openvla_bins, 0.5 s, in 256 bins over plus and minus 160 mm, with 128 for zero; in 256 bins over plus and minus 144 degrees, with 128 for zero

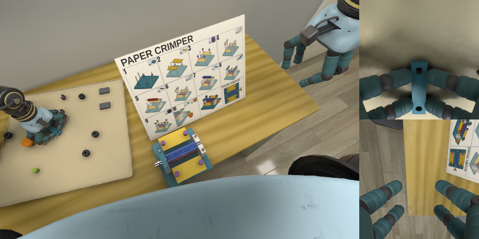R 274 -112 389, 0 45 89, -45 -80 41, 40, tips 19 -28 131, 19 28 131, -19 28 131, -19 -28 132. L -467 44 656, 0 45 89, 46 -79 40, 12, tips 19 14 108, 19 -14 108, -19 -14 108, -19 14 108. Base. Head -13 63. Camera 602, 0 -45 -89

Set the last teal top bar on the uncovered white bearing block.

128 128 128 128 128 128 90 128 128 128 128 128 128 128 128 128 128 128 128 138 119 107 128 128 129 0 128 128 128 128 128 128 128 128 128 128 128 128 128 128 128 128 128
